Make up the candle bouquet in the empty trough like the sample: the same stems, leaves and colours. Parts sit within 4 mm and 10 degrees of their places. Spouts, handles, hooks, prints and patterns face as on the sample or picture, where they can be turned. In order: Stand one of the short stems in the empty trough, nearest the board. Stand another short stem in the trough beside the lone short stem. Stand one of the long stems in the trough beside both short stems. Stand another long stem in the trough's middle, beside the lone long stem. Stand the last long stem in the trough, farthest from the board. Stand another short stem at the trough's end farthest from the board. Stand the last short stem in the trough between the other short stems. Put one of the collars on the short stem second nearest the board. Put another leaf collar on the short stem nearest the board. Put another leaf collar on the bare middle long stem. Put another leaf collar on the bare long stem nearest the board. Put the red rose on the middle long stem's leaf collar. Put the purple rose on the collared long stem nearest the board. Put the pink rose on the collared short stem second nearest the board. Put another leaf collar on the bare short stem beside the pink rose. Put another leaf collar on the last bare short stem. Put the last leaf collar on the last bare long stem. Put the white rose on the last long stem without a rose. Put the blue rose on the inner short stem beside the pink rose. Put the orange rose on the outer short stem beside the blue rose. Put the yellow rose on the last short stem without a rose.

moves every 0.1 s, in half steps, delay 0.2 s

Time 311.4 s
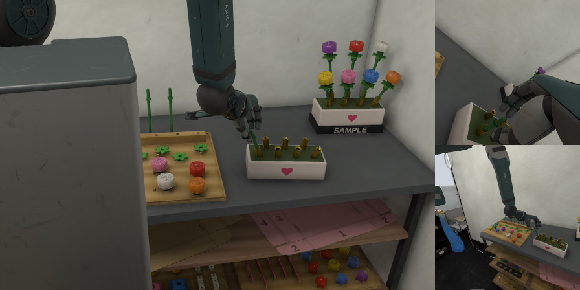C531 R523630482531593521534468589027t515526624i524568625m507568625e490504426

R403466502495486507500t500502500i500499500m500499500
R392470510494484509500t500499500i500499500
R388472521492482512500
R387474529492482512500
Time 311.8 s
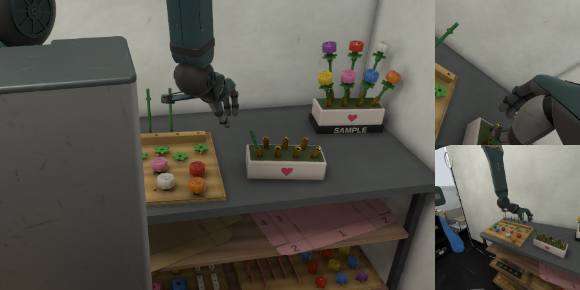C531 R505622482524595521527473592024t515528624i524567625m507567625e480493427

R387478539490482512500
R389482549490482510500
R394486556490482510500
R396488564490484510500
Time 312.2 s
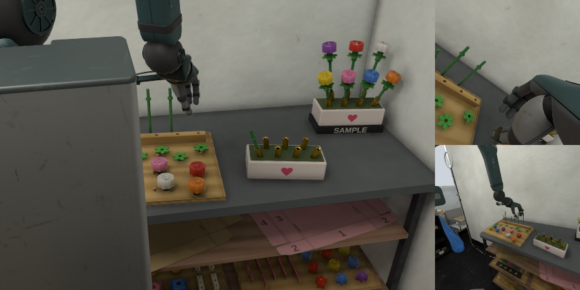C531 R482618489514597517517481597024t515527624i524567625m507566625e467487428

R399494571488486510500
R404500577487486508500
R412510583489488508500
R419520588491490508500
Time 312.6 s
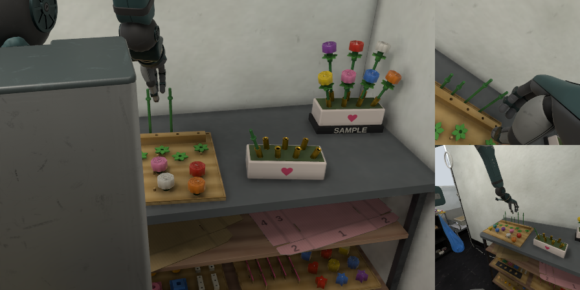C531 R462616503506599510507490599024t515527624i524567625m507566625e456488431

R430538586491494506500
R442556582491494506500
R459572563492498503500
R477576541496500503500
